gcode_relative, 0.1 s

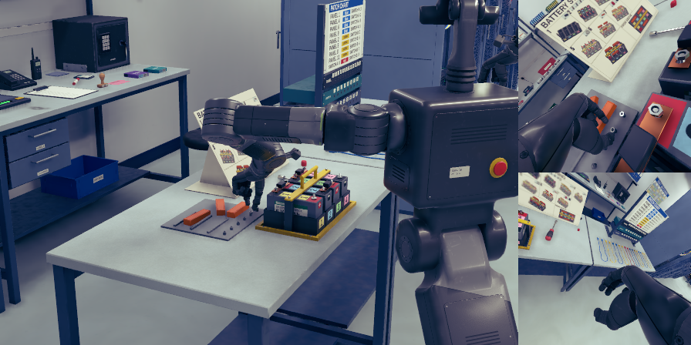R 369 -369 353, 1 0 -100, 99 17 1, 32, tips 15 24 124, 24 71 126, 6 70 125, -10 40 66, -22 39 60. L 483 341 44, 7 2 -100, -96 -28 -7, 9, tips 15 -29 124, 15 -64 125, 7 -44 75, -10 -40 66, -22 -39 59. Base. Camera -1399 940 792, 90 -30 -31, -31 -95 0

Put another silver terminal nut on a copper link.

T1 G91 G1 X0.0 Y0.0 Z0.0 A0.0 B0.0 C0.0 S31.9
T2 G91 G1 X0.3 Y-0.4 Z-5.2 A-0.3 B-0.1 C0.0 S9.8
